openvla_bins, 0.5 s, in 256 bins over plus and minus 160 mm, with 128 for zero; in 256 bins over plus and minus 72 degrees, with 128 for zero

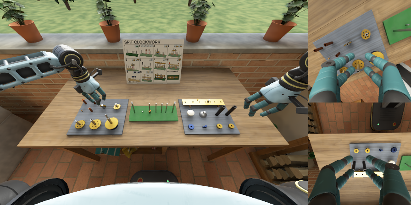R 407 30 413, 0 62 79, -100 0 0, 29, tips 19 -22 131, 19 22 131, -19 22 131, -19 -22 131. L -285 -16 520, 1 61 79, 90 35 -28, 23, tips 19 20 132, 19 -19 131, -19 -19 131, -19 19 131. Base. Head 0 52. Camera 551, 0 -61 -79

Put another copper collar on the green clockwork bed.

128 128 128 128 128 128 66 128 128 128 128 128 128 128 128 128 128 128 128 61 148 158 128 125 124 51 128 128 128 128 128 128 128 128 128 128 128 128 128 128 128 128 128
